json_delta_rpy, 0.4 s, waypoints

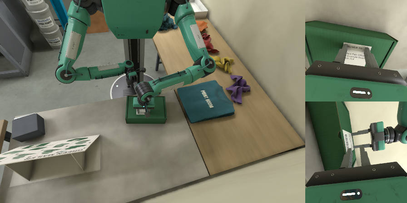R 439 -4 107, 96 26 -6, 6 2 100, 21. L 569 15 92, 0 0 -100, -10 -99 0, 46. Base. Camera 957 -41 863, -50 13 -85, 13 99 8

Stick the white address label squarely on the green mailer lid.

{"right": {"position": {"x": -8.3, "y": -76.8, "z": 12.4}, "rotation": {"roll": -0.2, "pitch": 1.2, "yaw": -0.6}, "grip": 0.26}, "left": {"position": {"x": -20.5, "y": 0.7, "z": -3.7}, "rotation": {"roll": -0.2, "pitch": 0.1, "yaw": 0.0}}, "base": {"forward": 0.1, "left": 0.1, "turn_left": 0.0}}
